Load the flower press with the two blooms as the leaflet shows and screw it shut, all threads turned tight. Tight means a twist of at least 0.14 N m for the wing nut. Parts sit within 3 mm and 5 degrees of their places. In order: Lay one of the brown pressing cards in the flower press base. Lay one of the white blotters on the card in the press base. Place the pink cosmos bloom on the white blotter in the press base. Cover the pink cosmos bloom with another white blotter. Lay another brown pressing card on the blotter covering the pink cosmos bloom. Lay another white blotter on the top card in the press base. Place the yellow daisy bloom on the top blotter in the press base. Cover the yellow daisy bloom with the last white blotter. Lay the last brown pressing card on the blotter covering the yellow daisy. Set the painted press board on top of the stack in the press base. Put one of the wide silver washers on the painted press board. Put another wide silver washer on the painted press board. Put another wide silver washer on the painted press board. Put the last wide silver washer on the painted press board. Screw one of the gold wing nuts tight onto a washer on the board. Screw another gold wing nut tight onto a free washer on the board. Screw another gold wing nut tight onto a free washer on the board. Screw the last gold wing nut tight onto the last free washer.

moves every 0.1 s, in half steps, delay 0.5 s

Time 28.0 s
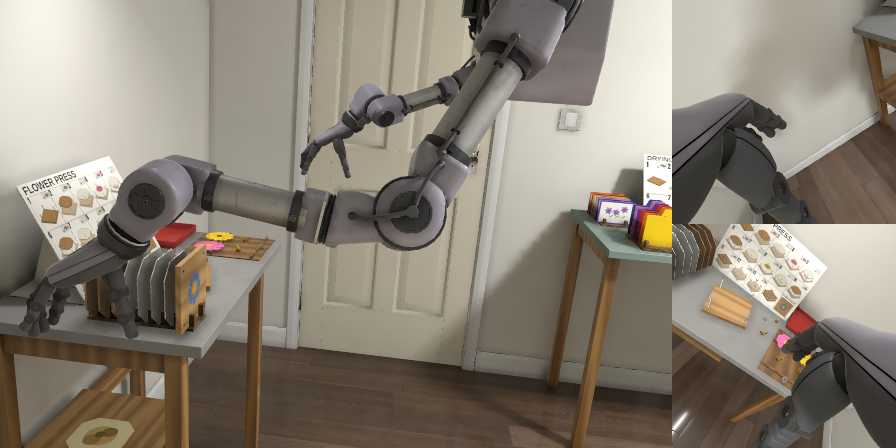C516 R496585663500600500401500514096t515488623i526605624m505606625r484606622l460602603e599513665 L420599445500600500599500486096t515512623i526395624m505394625r484394622l460398603e524556451

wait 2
Rr501490501l500498501
Rr504458494l505476507
Rr505436467l511447495
Rr504447447l512439468
Rr501475456l508459453
Rr500495477l502487464
Rr500499493l499501484
Rr500500494l500501494
Rt500503501i500497501m500496500r500501496l500500496 L507492504
Rt500507501i499493501m500493500 L515482513497502503500
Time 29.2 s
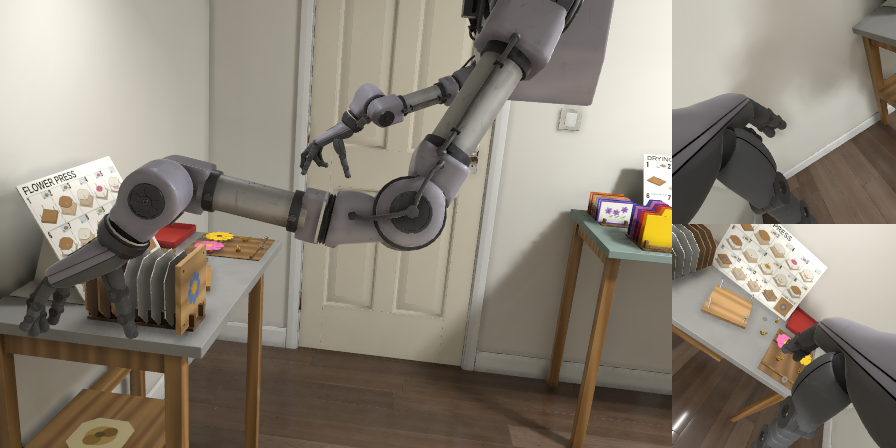C516 R496585663500600500401500514096t515488623i526605624m505606625r489544593l471550599e599513665 L420599445500600500599500486096t515512623i526395624m505394625r484394622l460398603e524556451

Rt500510501i499490501m500490500 L533476524494506507500
Rt500511501i499489500m500489500 L552476537492508508500
Rt500511500i499490500m500489500 L572476547489508509500
Rt500511500i499490500m500489500 L583478550489508511500
Rt500511500i499490500m500489500 L597472548490508514500
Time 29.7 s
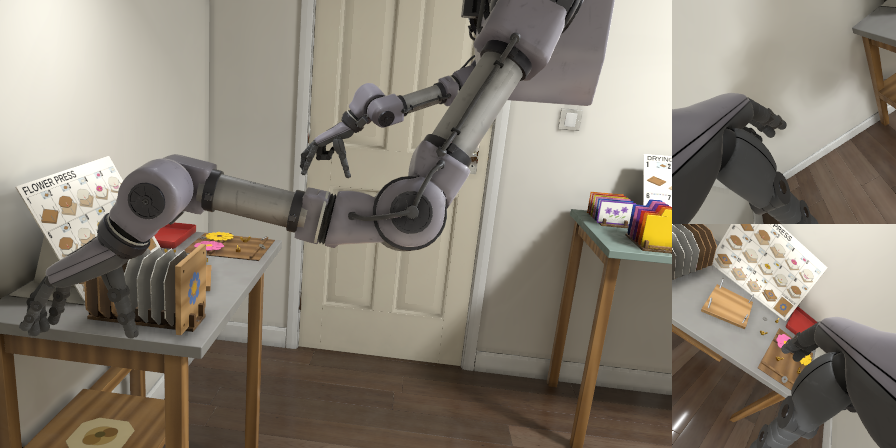C516 R496585663500600500401500514096t515488623i526605625m505606625r489540567l473537561e599513665 L421598446500600500599500486096t515512623i526395624m505394625r484394622l460398603e525556451

Rt500511500i499490500m500489500 L604464544494506515500
Rt500511500i499490500m500488500 L604456536494504515500
Rt500510500i499489500m500488500 L600450528496500515500
Rt500509500i499489500m500488500 L590448521496498513500
Rt500509500i499488500m500489500 L579450514499498510500
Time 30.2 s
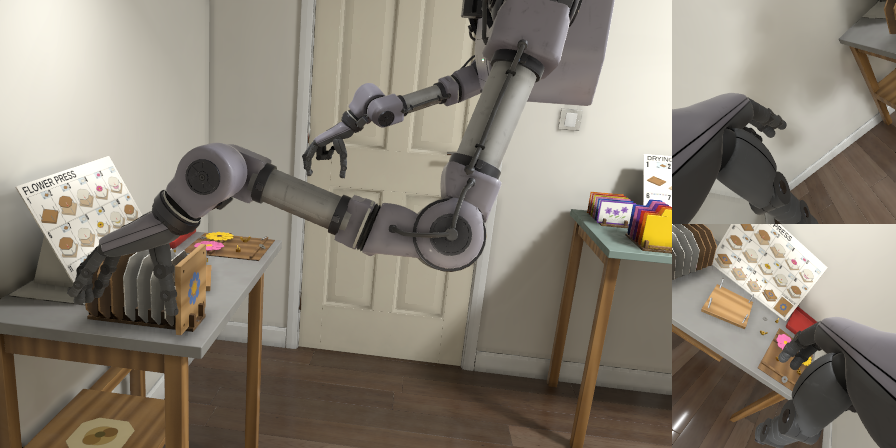C516 R496585663500600500401500514070t515504625i524589626m505589625r489540566l473537560e599513665 L435592455491599492598507480096t515512623i526395624m505394625r484394622l460398603e541563453

Rt500510500i499489500m500489500 L552464506500498506500
Rt500511500i499493500m500495500 L523484500
Rt500501500i500497500m500499500
Rt500508498i499493498m500495498r500500499l500500499
Rt500501500i500498500m500498500r500501500l500501500
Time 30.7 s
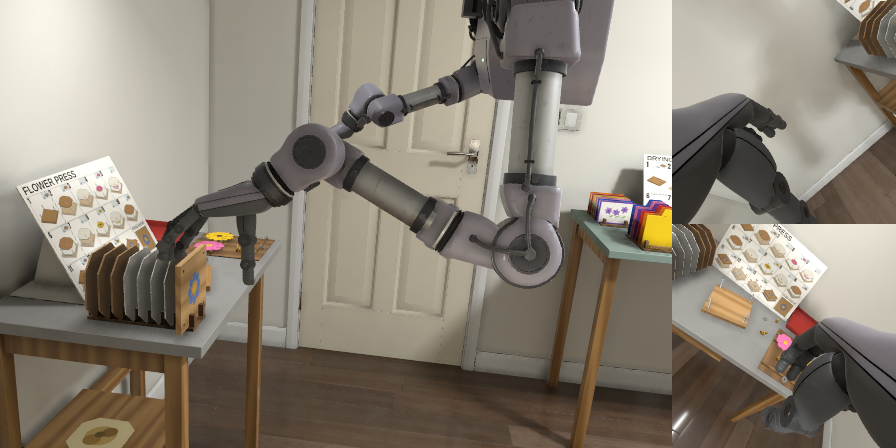C516 R497585663500600500401500514038t515520625i523572626m505572625r489540566l473537560e599513665 L460580463477596486595520477096t515512623i526395624m505394625r484394622l460398603e569567457

Rt500504499i500497499m500498499r500500499 B500499503
Rt501511496i500495498m500496498r500500498l500500498 B499496512
Rt500501500i500501500m500500501r500499500l500499500 B498491524
Rt500502500i500501500m500499500 B497486536
Rt500505499i500498499m500497499r500501499l500500499 B496481548
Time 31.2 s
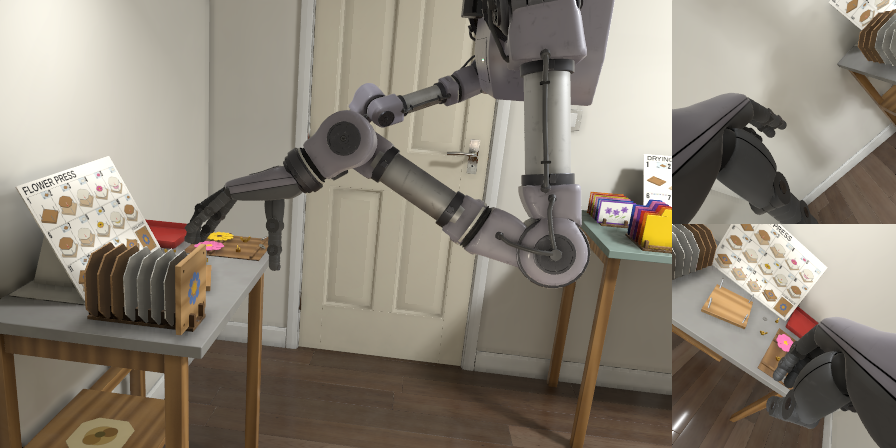C516 R496585663500600500401500514017t515529624i522561626m505562625r489540566l473537560e599513665 L467575464474596486595522478096t515512623i526395624m505394625r484394622l460398603e575567457

Rt500497501i500502500m500501500r500501501l500501501 B495478557
Ri500503501m500502501 B495475566
Rl500500501 B495473572
B495470578
B495469580
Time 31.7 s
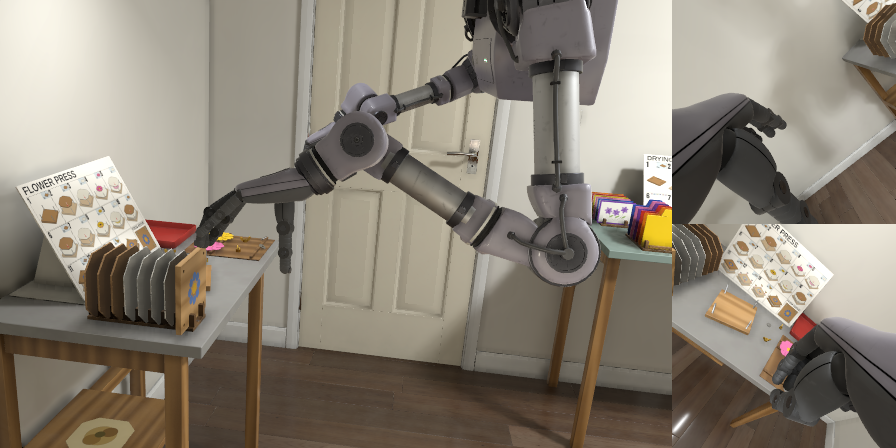C516 R491585661500600500400500509006t515537623i521557624m505559624r489540565l473537559e592514669 L471575461475596485596522482096t515512623i526395624m505394625r484394622l460398603e581567460

L499500502498500499500 B495469582
B495469580
B495471577
B495472573
B495475566
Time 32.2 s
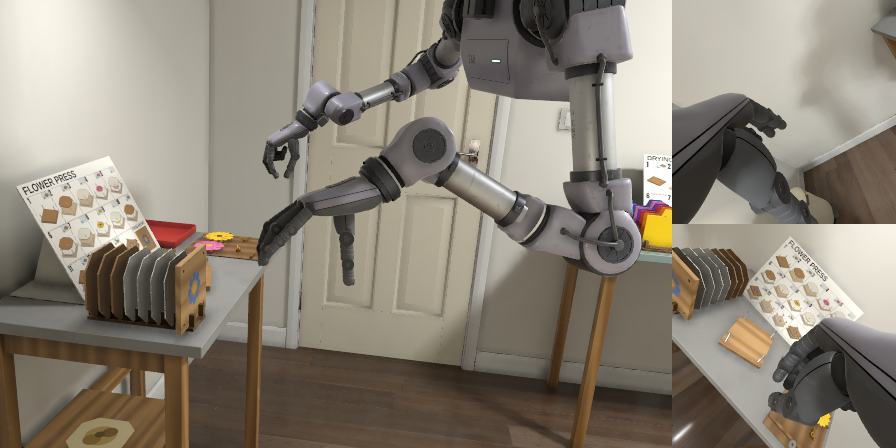C516 R468585650500600500401500486012t515534624i522560625m505560625r489540566l473538560e563514681 L493575450479596480597522504096t515512623i526395624m505394625r484394622l460398603e601567475

B495478558
B496482547
L501500498 B497486536
B498491525
B499496513
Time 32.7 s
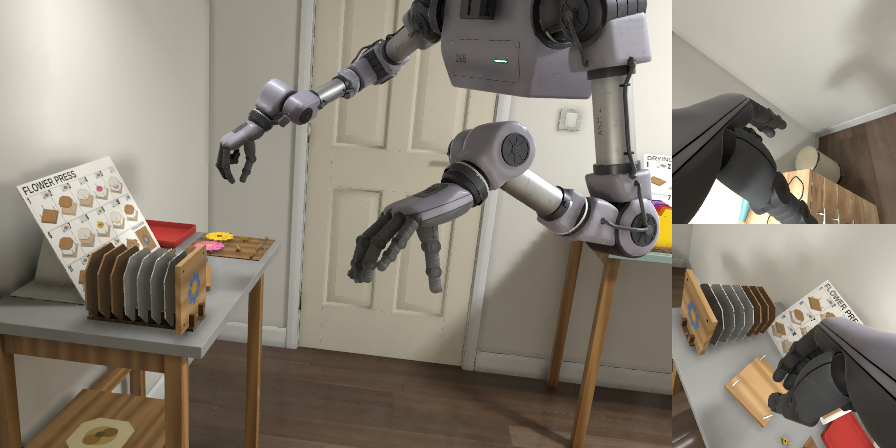C516 R440585626500600500410500457012t515533624i522561625m505560625r489540566l473538559e525514685 L525575444486596474591522534096t515512623i526395624m505394625r484394622l460398603e619567498

hold
hold
hold
hold
hold
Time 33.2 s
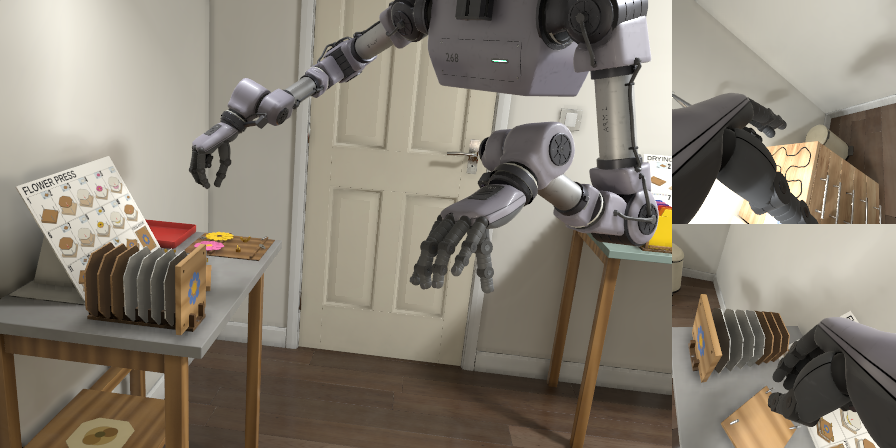C516 R429585611500600500418500443012t515533624i522561625m505560625r489540566l473538559e504513682 L542575445491596472585522548096t515512623i526395624m505394625r484394622l460398603e626567514

R500504500e500504500 L500504500
R500516500e500516500 L500516500e500516500
R500530500e500530500 L500530500e500530500
R500542500e502548499 L500542500e500540500
R500552500e512570495 L500552500e503544505
R501552498e512570495 L500552500e503544505
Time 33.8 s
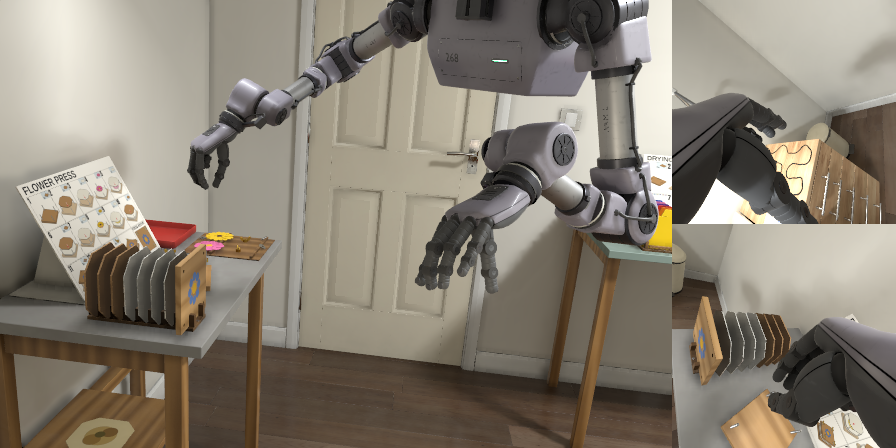C516 R429585610500600500418500442012t515533624i522561625m505560625r489540566l473538559e503513682 L543575444491596472585522549096t515512623i526395624m505394625r484394622l460398603e627567514

R501548498e507560496 L502548501e501542502
R498544499e502548499 L500544500e500542500
R498542501e498542499 L500542500e501544498
R500542500e498540501 L500540500e499544498
R500544500e500544500 L500544500e500544500
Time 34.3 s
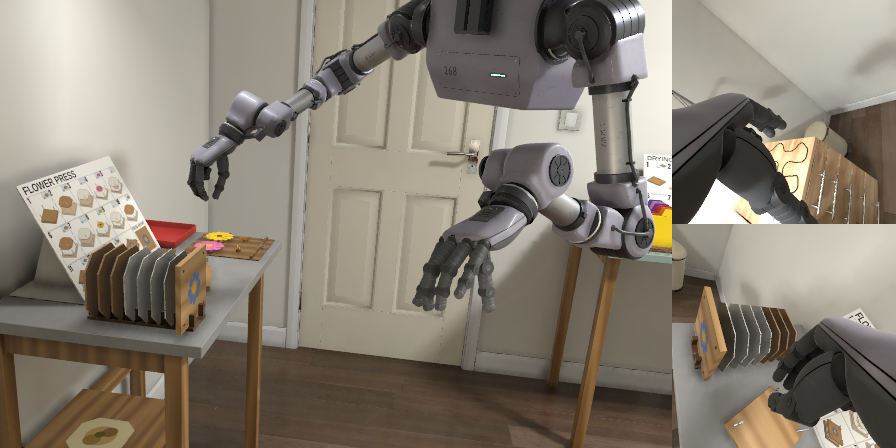C516 R429594610500600500418500442012t515533624i522561625m505560625r489540566l473538559e504524681 L543584444491596472584522549096t515512623i526395624m505394625r484394622l460398603e627574515

R500544500e499542502 L500544500e500544500
R500542500e498538501 L500542500e500544500
R500544500e500542500 L498542499e500544500
R500542500e500542500 L500542500e500542500
R500536500e493528504 L500536500e499542498
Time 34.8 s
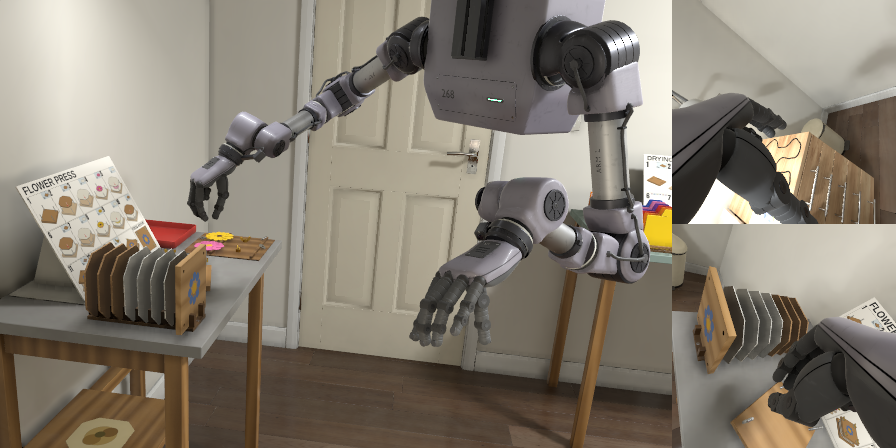C516 R429605610500600500418500442012t515533624i522561625m505560625r489540566l473538559e505537681 L543595444491596472584522549096t515512623i526395624m505394625r484394622l460398603e627586515

R500522500e483500508 L500524500e498538493
R500510500e486492506 Le497520495
hold
hold
hold
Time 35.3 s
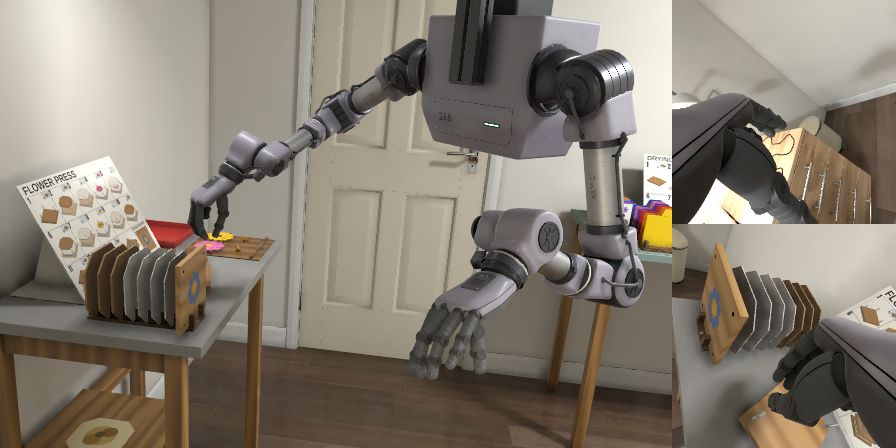C516 R429617610500600500418500442012t515533624i522561625m505560625r489540566l473538559e505548681 L543607444491596472584522549096t515512623i526395624m505394625r484394622l460398603e627597515

hold
R482486491500508500500
R463474477500514500500
R442472461500522500500
R429476449500530500500
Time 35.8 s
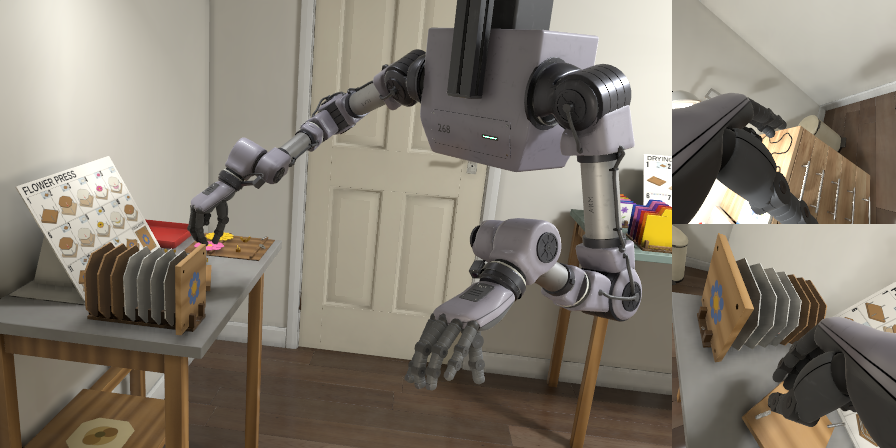C516 R429620610500600500418500442012t515533624i522561625m505560625r489540566l473538559e503548682 L543610444491596472584522549096t515512623i526395624m505394625r484394622l460398603e626602514

R416478437500536500500
R403476431502540501500
R396474427502542501500
R394472425501544502500
R399474430501544502500
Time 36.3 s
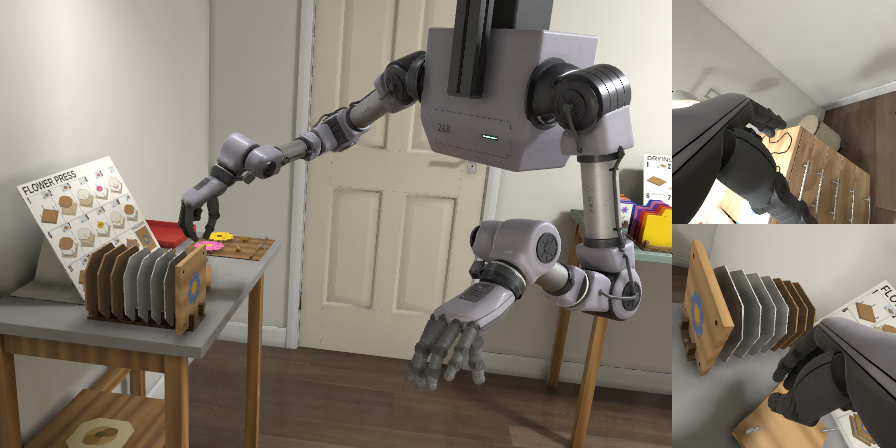C516 R422616606500600500413500450012t515533624i522561625m505560625r489540566l473538559e504564674 L543610445491596472584522549096t515512623i526395624m505394625r484394622l460398603e626602514

R404478434504542501500
R414492443504536501500
R425508450501532502500
R452524470501522502500
R475532485
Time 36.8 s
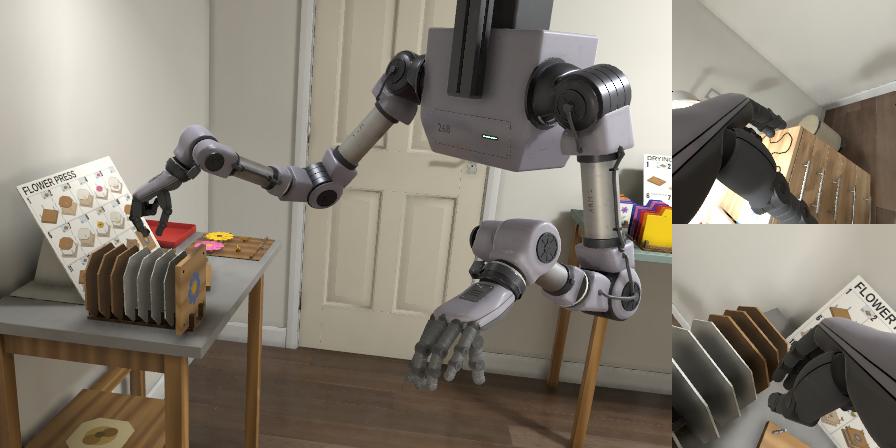C516 R401610590501600499402501479012t515533624i522561625m505560625r489540566l473538559e492587625 L543610444491595472584522549096t515512623i526395624m505394625r484394622l460398603e626602514

R492526498501504502500
hold
hold
hold
hold
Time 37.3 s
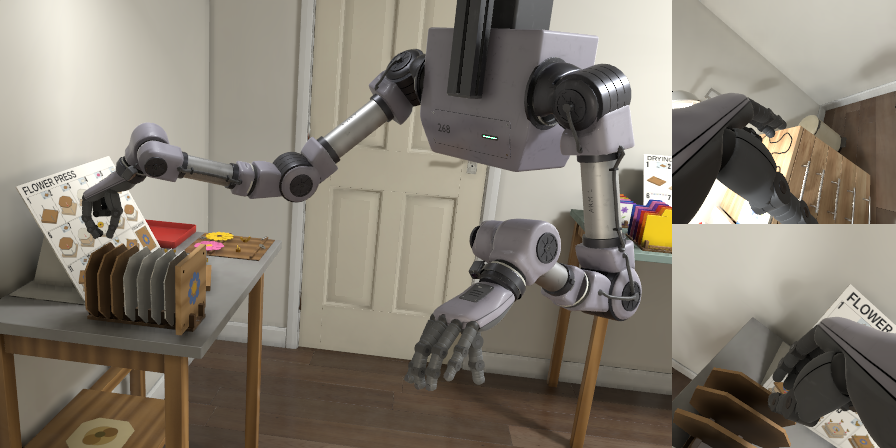C516 R378608574501600499401501512012t515533624i522561625m505560625r489540566l473538559e479575595 L543610444491595472584522549096t515512623i526395624m505394625r484394622l460398603e626602514

hold
R499502502
hold
R499500502
hold
hold
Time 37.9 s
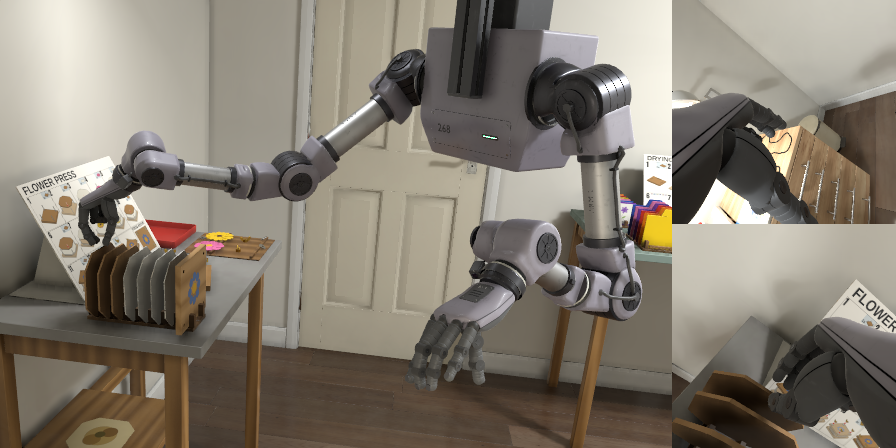C516 R377611574500600500401500514012t515533624i522561625m505560625r489540566l473538559e479575594 L543610444491596472584522549096t515512623i526395624m505394625r484394622l460398603e627602514

R500510500
R500522500
R502528499
R502524499
R501514498
R500506500
hold
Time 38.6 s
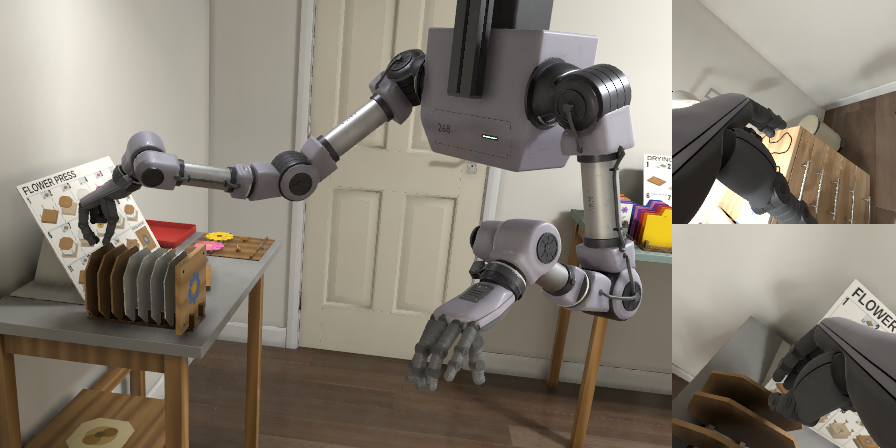C516 R377612574500600500401500514012t515533624i522561625m505560625r489540566l473538559e479575594 L543610444491596472584522549096t515512623i526395624m505394625r484394622l460398603e627602514

Rt500501500i500498500m500499500
R500500500t500504500i500495500m500495500
hold
Rt500504500i500495500m500495500
Rt500504500i499495500m500495500
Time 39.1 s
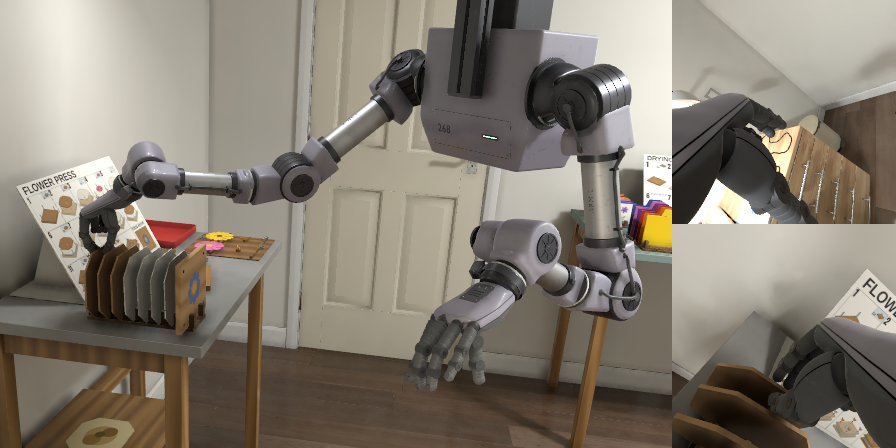C516 R377617574500600500401500514012t515533624i522561625m505560625r489540566l473538559e479575594 L543610444491596472584522549096t515512623i526395624m505394625r484394622l460398603e627602514

Ri500495500m500495500
Rt500502499i500499499m500499499
Rt501508497i500497498m500498498r500500498l500500499
Rt501513495i500496498m500496497r500500497l500500497
Rt501514495i500494498m500494497
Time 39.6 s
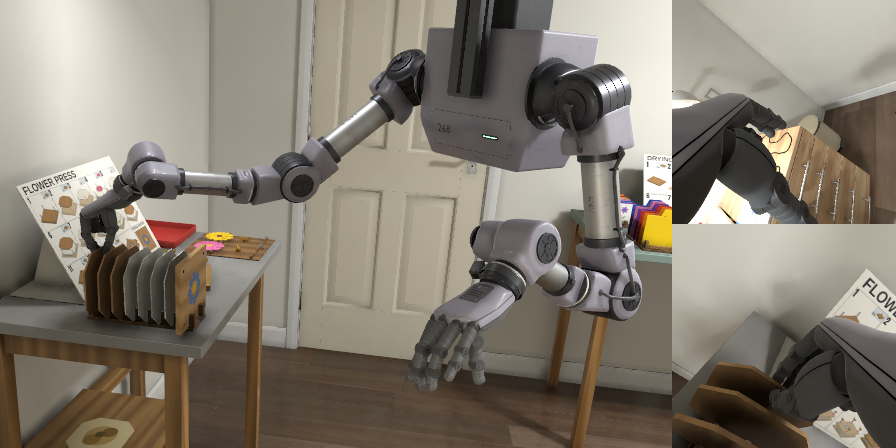C516 R377617574500600500401500514003t515537624i521555625m505555625r489540566l473538559e479575594 L543610444491596472584522549096t515512623i526395624m505394625r484394622l460398603e627602514

Ri499493498r500500497
Rm500493497r500500497l500500498
Rl500500498
Rt502512496r500500497l500500498
Rm500494497l500501498
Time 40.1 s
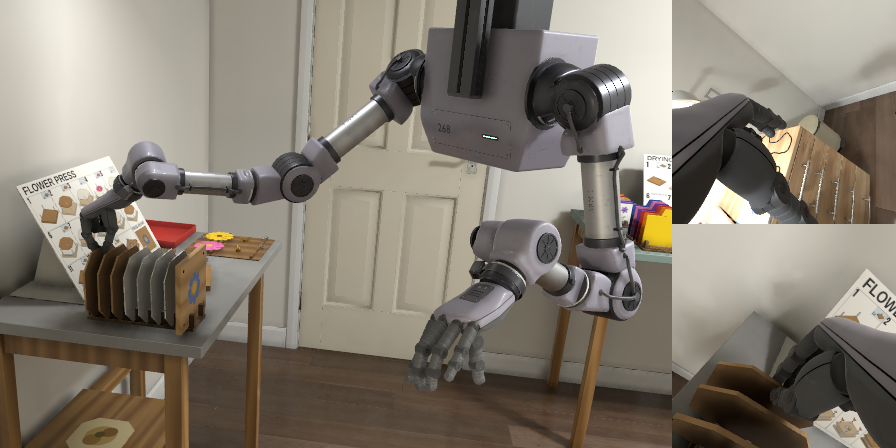C516 R377617574500600500401500514000t515539624i521554625m505554625r489541564l473538558e479575594 L543610444491596472584522549096t515512623i526395624m505394625r484394622l460398603e627602514

hold
Rr500501497l500501498
hold
R501500498
Rr500501499l500501499
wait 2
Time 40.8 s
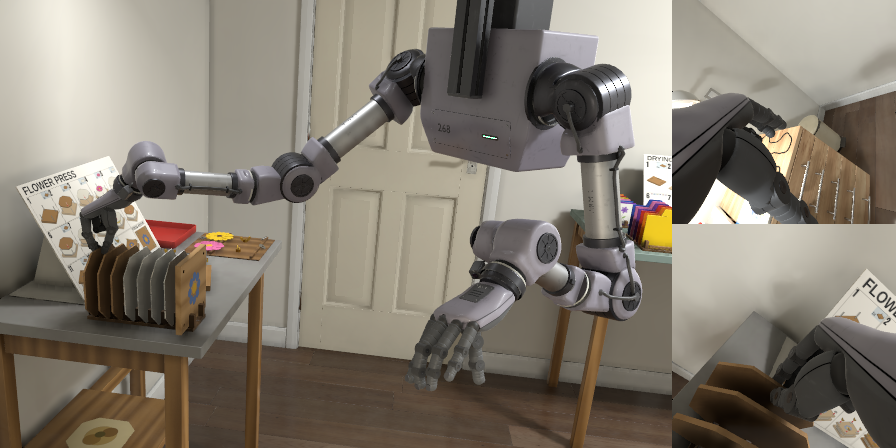C516 R377617574500600500401500514000t515539624i521553625m505553625r489541559l473538553e479575594 L543610444491596472584522549096t515512623i526395624m505394625r484394622l460398603e627602514

R500482500
R499462502
R500442515
R503432532502500499500
R506432554506496500500
R507438572511490499500
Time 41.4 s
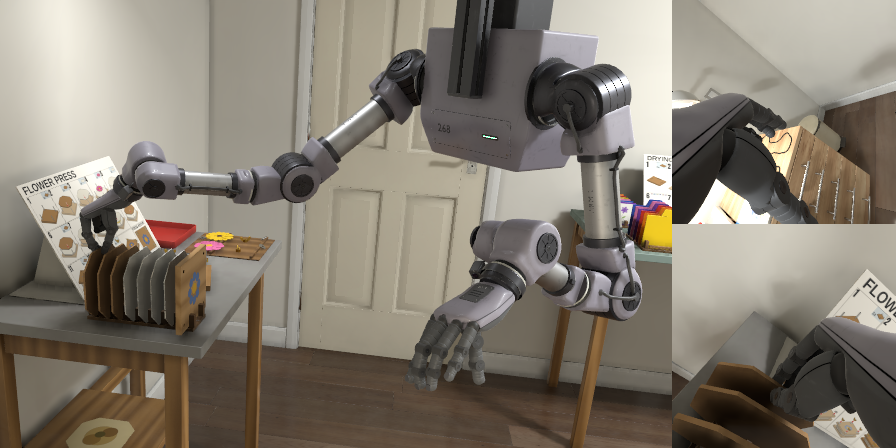C516 R377617574500600500401500514000t515539624i521553625m505553625r488542556l472540552e479575594 L543610444491596472584522549096t515512623i526395624m505394625r484394622l460398603e627602514

R512452597519482499500
R520468614529472500500
R532488630541458501500
R538502637554446501500
R543514635563438497500
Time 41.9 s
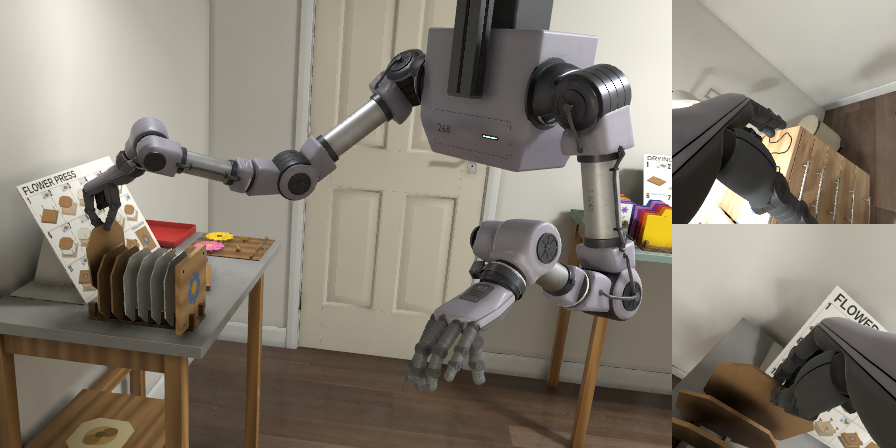C516 R378603579500600502401500513000t515539624i521553626m505553625r488542556l472540552e478575599 L543610444491596472584522549096t515512623i526395624m505394625r484394622l460398603e627602514

R545522627569432497500
R546538602574426494500
R545548575577422491500
R547554553580416489500
R547550540578416489500
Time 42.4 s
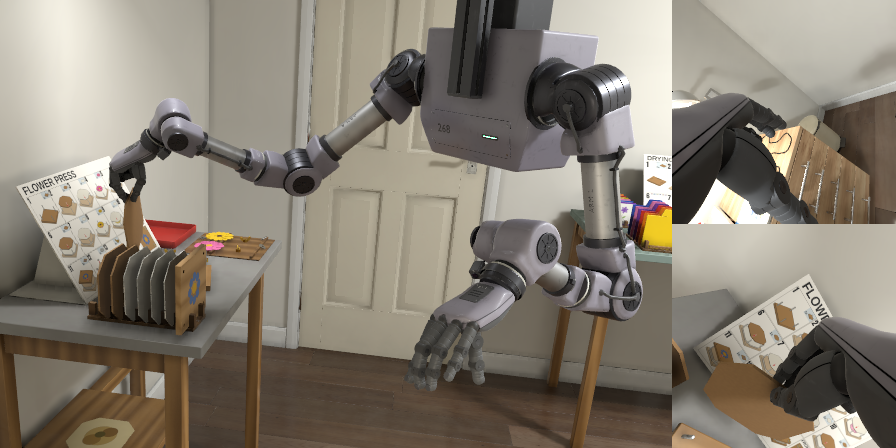C516 R384596611494595531402500482000t515539624i521553626m505553625r488542556l472540552e482579625 L543610444491596472585522549096t515512623i526395624m505394625r484394622l460398603e627602514

R550546531579414487500
R553544519579412487500
R557540504574412488500
R562542493572412487500
R564540485568414488500
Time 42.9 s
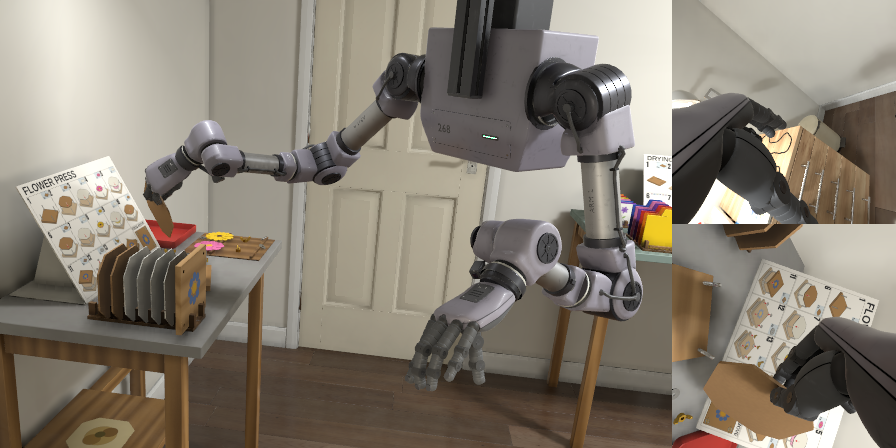C516 R394604636461559571434535434000t515539624i521553626m505553625r488542556l472540552e498577656 L543610444491596472585522549096t515512623i526395624m505394625r484394622l460398603e627602514

R566538479561416490500
R565540475552422492500
R563544474546428492500
R552546479538440492500
R537542487529456494500
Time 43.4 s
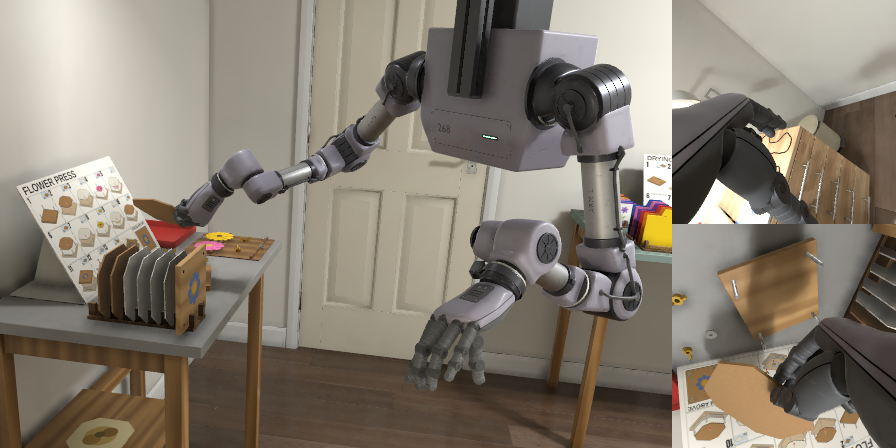C516 R407614639415522548492584447000t515539624i521553626m505553625r488542556l472540552e513571673 L543610444491596472585522549096t515512623i526395624m505394625r484394622l460398603e627602514

R516526494515476498500
hold
hold
hold
R500500500
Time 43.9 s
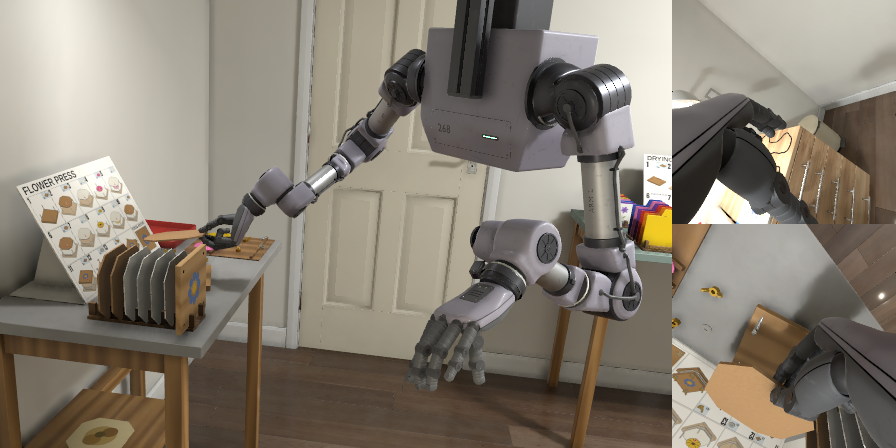C516 R423625631402519492519598495000t515539624i521553626m505553625r488542556l472540552e524566681 L543610444491596472585522549096t515512623i526395624m505394625r484394622l460398603e627602514

R500500500501500498500
R497506503505502495500
R496512505510502493500
R497524503508502492500
R499534502506502493500
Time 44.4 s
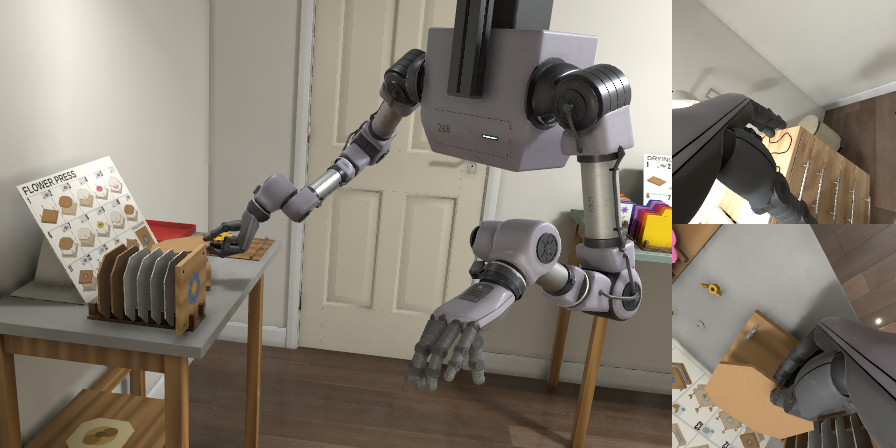C516 R425628630404520483520598504000t515539624i521553626m505553625r488542556l472540552e526568680 L543610444491596472584522549096t515512623i526395624m505394625r484394622l460398603e626602514

R499544502
R500548500
R501544498
R501534498
R502520501
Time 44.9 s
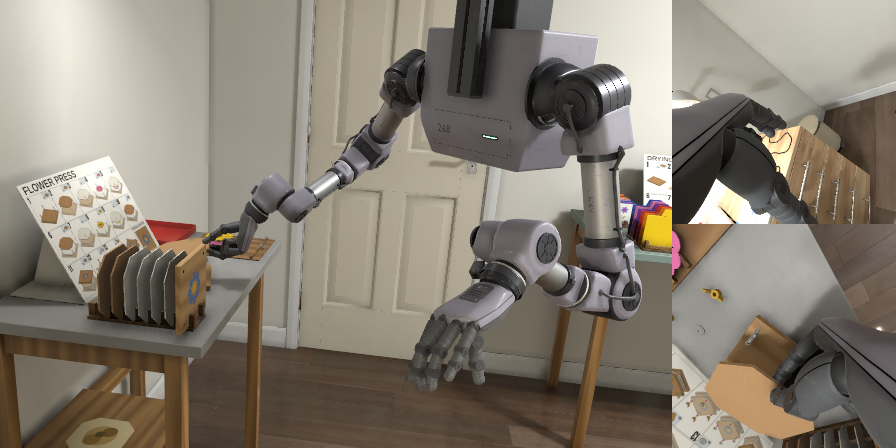C516 R425631630404525485524597508000t515539624i521553626m505553625r488542556l472540552e526571677 L543610444491596472584522549096t515512623i526395624m505394625r484394622l460398603e627602514

Rt501509497i500494498m500496498l500501499
Rt500503499i500498499m500499499l500500499
R500500500t500499500i500501500m500501500l500499500
Rl500499501
Rt500499500i500501500m500501500
